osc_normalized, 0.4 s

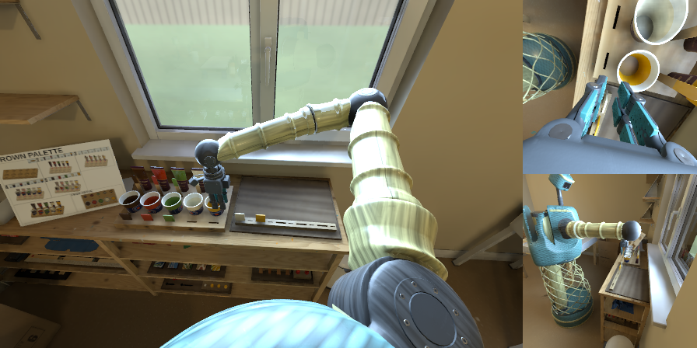R 613 -220 147, 0 0 -100, 75 -66 0, 22. Base. Head -37 42. Camera 117 -51 741, 60 -44 -67, -60 -80 0

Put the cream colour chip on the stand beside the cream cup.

[-0.213, -0.311, -0.171, 0.000, 0.000, 0.000, 0.61, 0.000, 0.000, 0.000, 0.000, 0.000]
